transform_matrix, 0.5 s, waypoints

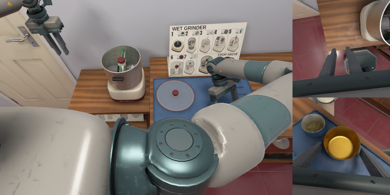R 395 -584 43, -55 -34 -76, -54 84 0, 114. L 623 245 286, 0 0 -100, 0 -100 0, 29. Base. Camera 26 -210 767, 55 6 -83, 1 -100 -6
right matrix: -0.645 -0.535 -0.545 0.395 -0.411 0.845 -0.343 -0.584 0.644 0.003 -0.765 0.043; gripper: 0.114
left matrix: 1.000 0.001 -0.003 0.623 0.001 -1.000 0.000 0.245 -0.003 0.000 -1.000 0.286; gripper: 0.029
base: 0.000 0.000 0.000

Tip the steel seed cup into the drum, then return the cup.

right matrix: -0.438 -0.821 -0.367 0.390 -0.634 0.572 -0.521 -0.638 0.637 0.004 -0.770 0.095; gripper: 0.096
left matrix: 1.000 0.004 -0.002 0.623 0.004 -1.000 -0.002 0.246 -0.002 0.002 -1.000 0.286
base: 0.000 -0.001 0.000
